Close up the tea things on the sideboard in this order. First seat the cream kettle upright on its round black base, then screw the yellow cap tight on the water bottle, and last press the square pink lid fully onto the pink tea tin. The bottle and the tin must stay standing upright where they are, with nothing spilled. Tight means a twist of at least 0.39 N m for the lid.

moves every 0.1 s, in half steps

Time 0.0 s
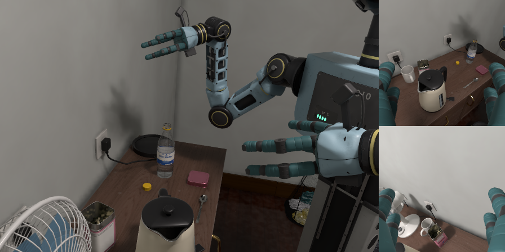C525 R477547478416523452460534585112t519434631i519566631m481566631r481434631e540608515 L538560363436535568573499569112t519566631i519434631m481434631r481566631e635587327

R502498500 L502498500
Rt500498499i500503499m500503499r500497499
Rt500490495i500511495m500511495r500489495
Rt500480489i500520489m500520489r500480489 L504500502
Rt500476484i500524484m500524484r500476484
R504500502t500482487i500519486m500519486r500481486
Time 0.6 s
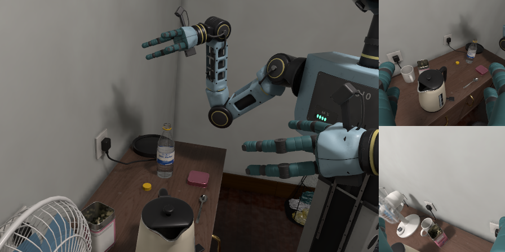C525 R477547478416524452460534585112t519412618i519586620m481586620r481414620e539608515 L538560363436535568573499569112t519566631i519434631m481434631r481566631e635587327

hold
hold
Rt500499499
hold
R506508490504496500500i500501499m500501499r500499499
R512522472508490498500i500499500m500499500r500501500
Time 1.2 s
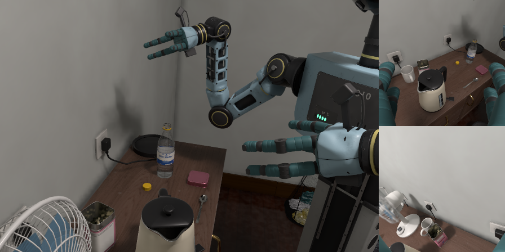C525 R478548478416524451460534585112t519406613i519594613m481594613r481406613e540608515 L539560363436535568573499569112t519566631i519434631m481434631r481566631e635587327

R517542448516482496500i500499500m500499500r500501500
R523560426522476494500t500501501i500499501m500499501r500501501
R526574412526470492500
R530580403528466490500t500502501e518510504
R532584401530464489500e512506504
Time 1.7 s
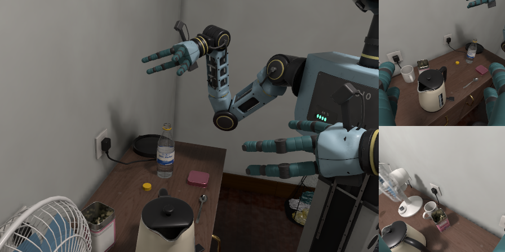C525 R482560463426535443448523582112t519407614i519593614m481593614r481407614e544611516 L539560363436535568573499569112t519566631i519434631m481434631r481566631e635587327

R532584401530464489500i500499500m500499500r500501500e504500504
R532586399530464489500t500499499i500499501m500499501r500501501e496494506
R532584399530464489500t500499499i500498501m500498501r500502501e486488504
R532584399530464489500e476484500
R532584399530464489500i500499501m500499501r500501501e468482493
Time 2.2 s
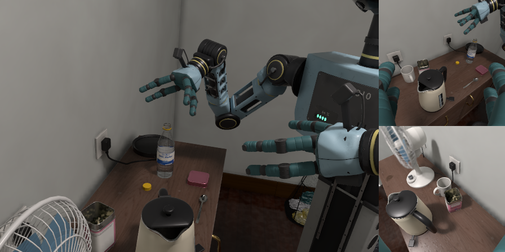C525 R488578442444553436430511570112t519410617i519590616m481590616r481410616e543610516 L539560363436535568573499569112t519566631i519434631m481434631r481566631e635587327

R532586399530464489500e462482481
R530584399530464489500t500499500i500501500m500501500r500499500e457484469
R530584399530464489500i500499500m500499500r500501500e457488455
R530584399530464491500t500501500i500500499m500500499r500500499e459492441
R530584399530466491500t500501500i500499500m500499500r500501500e463496431
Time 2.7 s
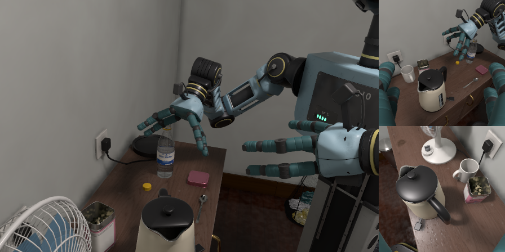C525 R494596421464570438415503552112t519410617i519590616m481590616r481410616e535607509 L539560363436535568573499569112t519566631i519434631m481434631r481566631e635587327

R530582401528466492500t500506504i500493506m500493506r500507506e467498423
R527570416524470492500t500500501i500501499m500501499r500499499e475498426
R521554434520476494500t500499499i500501499m500501499r500499499
R515534458512484496500 L502498502
hold
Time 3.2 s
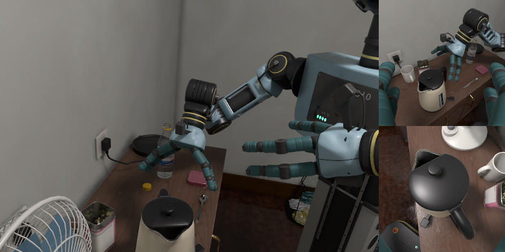C525 R500610404479581446406500535112t519411617i519588617m481588617r481412617e530606496 L539560362436535568573499569112t519566631i519434631m481434631r481566631e635587327

R504506494
hold
R502500500500500500500
hold
hold
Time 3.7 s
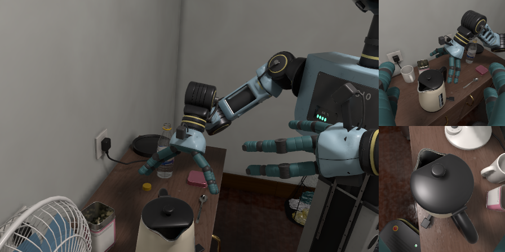C525 R500611403481582446406500534112t519412618i519588617m481588617r481412617e529606495 L539560362436535568573499569112t519566631i519434631m481434631r481566631e635587327

R498514490t500501501i500499501m500499501r500501501
R494532480t500504503i500494504m500494504r500506504
R489552466t500505503i500495503m500495503r500505503
R485564458t500504503i500493505m500493505r500507505
R487564456t500503501i500497501m500497501r500503501
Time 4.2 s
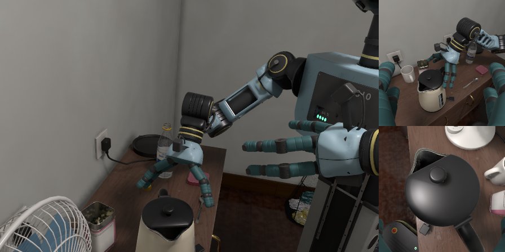C525 R498618398481582446406500534112t519417621i519583621m481583621r481417621e530608493 L539560362436535568573499569112t519566631i519434631m481434631r481566631e635587327

R487556462t500502501i500496502m500496502r500504502e514514472
R489546470t500508505i500486507m500486507r500514507
R494536478t500503502i500496502m500496502r500504502
R496524486t500511506i500485507m500485507r500515507
Rt500499498i500505497m500505497r500495497
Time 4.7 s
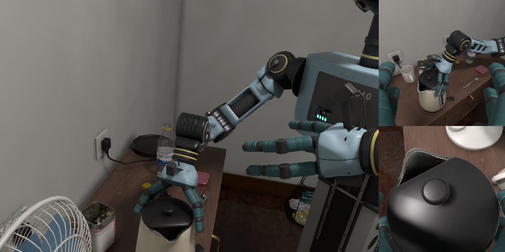C525 R496628392481582446406500534112t519424625i519573626m481573626r481427626e532610488 L539560362436535568573499569112t519566631i519434631m481434631r481566631e635587327

Rt500497498m500506497r500494497
Ri500508496
Ri500504498
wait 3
R502498504
hold
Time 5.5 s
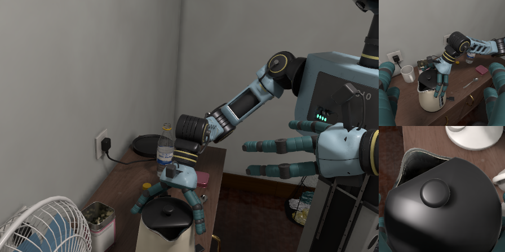C525 R496628391481582446406500534112t519421623i519579623m481579623r481421623e532610488 L539560362436535568573499569112t519566631i519434631m481434631r481566631e635587327

hold
hold
R502498502t500505504i500495504m500495504r500505504
hold
Rt500506504i500494504m500494504r500506504
Rt500507504i500493504m500492504r500508504
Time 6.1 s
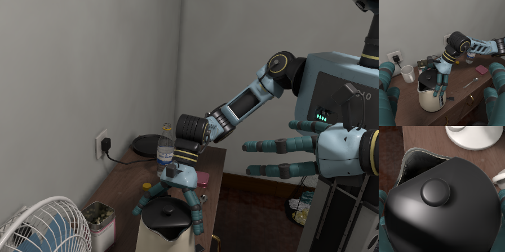C525 R496628391480582446406500534112t519426627i519575626m481574627r481426627e533610488 L539560362436535568573499569112t519566631i519434631m481434631r481566631e635587327

Rt500508504i500497501m500492504r500508504
Rt500502501
Rm500495502r500505502
Ri500499501m500501500r500504501
Rr500504501
Rt500507503i500492503m500492503r500509503
Rt500517506i500476508m500474507r500524506
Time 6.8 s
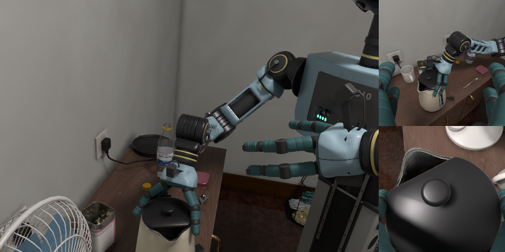C525 R496628391480582446406500534112t519430629i519574627m481569630r481435631e532610488 L539560362436535568573499569112t519566631i519434631m481434631r481566631e635587327

Rt500526506i500461508m500458506r500540505
Rt500527506i500459508m500456505r500544504
hold
Rm500456504
Rm500458504
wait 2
R500488502
R500472502
R500444504
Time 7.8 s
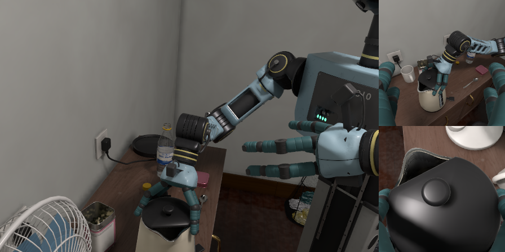C525 R496628392481582446406500534112t519433630i519571628m481566631r481437632e532610488 L538560362436535568573499569112t519566631i519434631m481434631r481566631e635587327

R502414508498502500500
R502392528500508502500e474474490
R501374550500514502500e472472496
R497368570502520502500
R493368580502524500500e462454519
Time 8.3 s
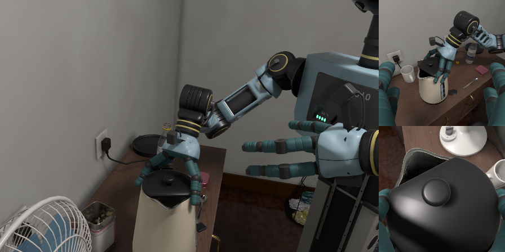C525 R495608397477582447408501540112t519433630i519571628m481566631r481437632e528605488 L539560362436535568573499569112t519566631i519434631m481434631r481566631e635587327

R493372584502526500500e451434537
R494374586502528500500i500461507m500457504e443410553
R494374586502528502500e443396565
R494376590502528502500e453390571
R492384596502530502500e467388579
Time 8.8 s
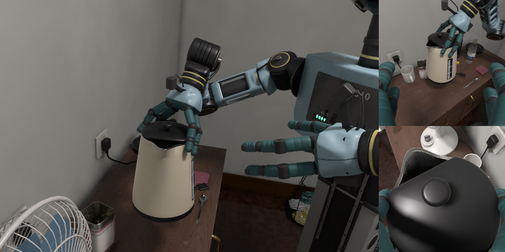C525 R493584414467582452418500557112t519433630i519570628m481566631r481437632e518589499 L538560362436535568573499569112t519566631i519434631m481434631r481566631e635587327

R492394606502534500500e484388590
R490408616502538500500e502398600
R488424626502540500500e520408604
R488442634502544500500e538424605
R488458638502546500500e552440605
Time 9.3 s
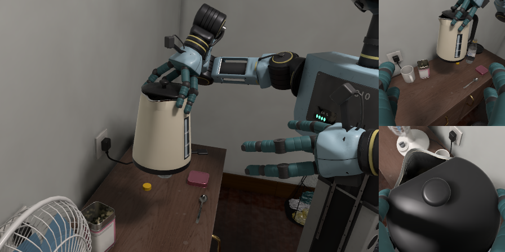C525 R489568438456582462436500576112t519433630i519570628m481566631r481437632e519569520 L538560363436535568573499569112t519566631i519434631m481434631r481566631e635587327

R486474642502546500500e576438613
R486484642502548500500e598428616
R488488642502548500500e624404612
R490488642502548500500e638394596
R490488642504546500500e635406570
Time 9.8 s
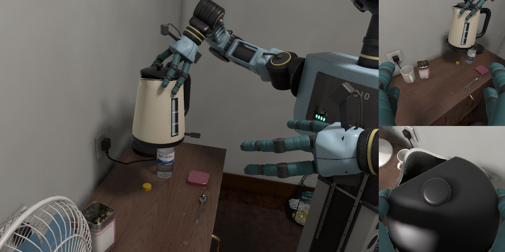C525 R485566467447582478464502593112t519433630i519570628m481566631r481437632e541551544 L538560363436535568573499569112t519566631i519434631m481434631r481566631e635587327

R490488640504546502500e621430546
R490490640504548500500e605454532
R488490640502548500500
R488490640502548500500
R488490640502548500500
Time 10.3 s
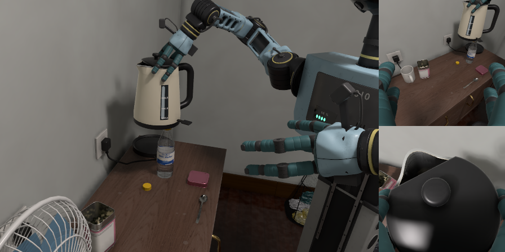C525 R481566496443582497496502600112t519433630i519570628m481566631r481437632e564540552 L538560363436536568573499569112t519566631i519434631m481434631r481566631e635587327

R490490640504548500500
R490490638504548500500
R490490638504546500500i500462507m500456504
R488494638504546498500
R488504636504546498500
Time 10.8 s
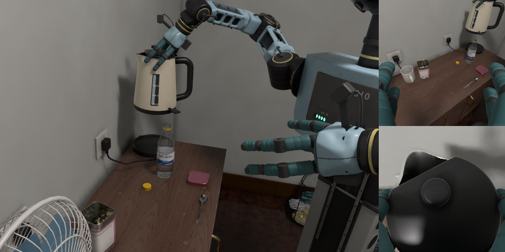C525 R477566525445582516529501596112t519433630i519570628m481566631r481437632e574537552 L538560363436536568573499569112t519566631i519434631m481434631r481566631e635587327

R488520632504544498500
R490546618502540500500e500504502
R492572600502534500500
R497598574502524500500
R501614550504514500500
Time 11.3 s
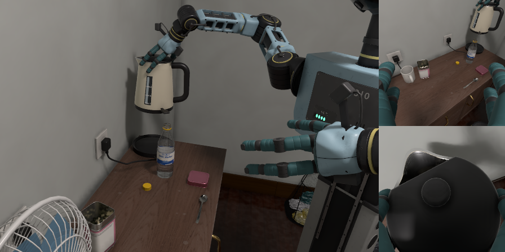C525 R474578549451582529553501585112t519433630i519570628m481566631r481437632e575537552 L538560363436536568573499569112t519566631i519434631m481434631r481566631e635587327

R502626528
R504630516
R506630510
R506624508502500498500t500526506i500460507m500458505
R506602504
